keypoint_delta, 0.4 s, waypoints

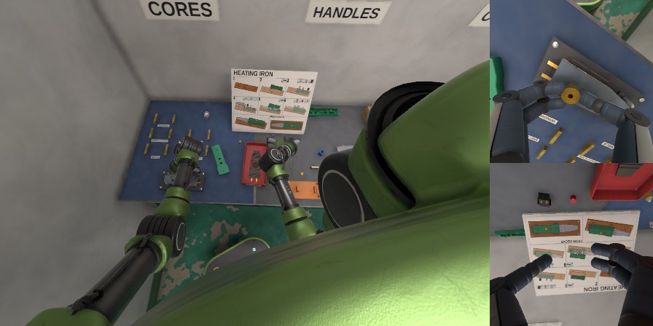R 166 794 531, -1 57 82, -100 3 -2, 53, tips 0 -36 133, 12 35 134, -12 35 134. L -260 894 375, 3 100 1, -91 3 -40, 15, tips 0 17 129, 12 -17 130, -12 -14 129. Base. Head -28 63. Camera 945, 0 89 45, 100 0 0

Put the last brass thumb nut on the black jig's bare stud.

R499500500505500501496500500t500499500i500499500m500500499 L501502501511499521481500470t500493497i500507497m500504498 B500500500
